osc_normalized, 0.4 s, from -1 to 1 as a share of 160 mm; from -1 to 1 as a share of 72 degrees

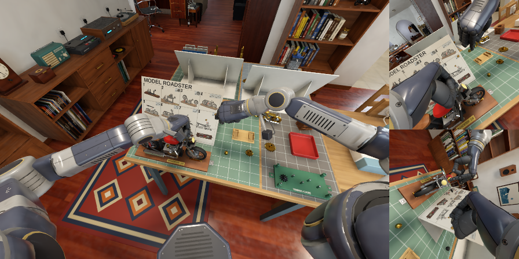R 496 -171 224, 42 5 -91, 6 99 8, 0, tips 21 44 80, 17 48 125, 6 43 74, -10 40 67, -22 39 60. L 459 -21 204, 3 -29 -96, -85 49 -17, 0, tips 23 -45 81, 17 -50 125, 6 -43 77, -10 -40 67, -23 -38 62. Base. Head -5 52. Camera 97 -19 705, 61 -5 -79, -9 -100 -1

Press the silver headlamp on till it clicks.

[0.000, 0.000, 0.000, 0.000, 0.000, 0.000, 1.00, 0.000, 0.000, 0.000, 0.000, 0.000, 0.000, 0.000, 0.000, 0.000, 0.000, 0.000, 0.000, 0.000, 0.000, 0.000, -0.020, 0.041, -0.020, -0.134, -0.018, 0.030, 1.00, 0.000, 0.000, 0.000, 0.000, 0.025, -0.004, 0.000, 0.000, 0.000, 0.000, 0.000, 0.000, 0.000, 0.000, 0.000, 0.000, 0.000, 0.000, 0.000, 0.000]
